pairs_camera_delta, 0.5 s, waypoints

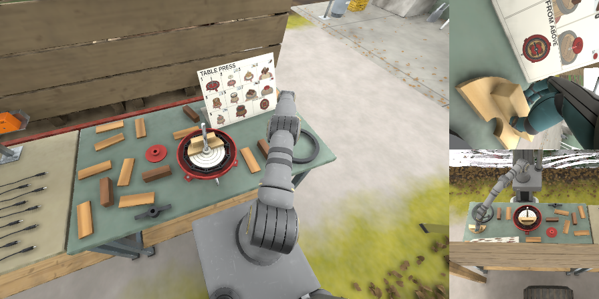R 325 -190 981, 51 51 69, -24 -68 69, 23, tips 13 22 104, 20 58 105, 6 58 105. Base. Camera 747, 0 -57 -82

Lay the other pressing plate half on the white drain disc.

position x=+0 y=-32 z=-46 grip=-15 thumb thumb_x=+2 thumb_y=+23 thumb_z=-8 index index_x=-1 index_y=-11 index_z=-3 middle middle_x=+0 middle_y=-11 middle_z=-4 | base forward=+0 left=+0 turn_left=+0.0
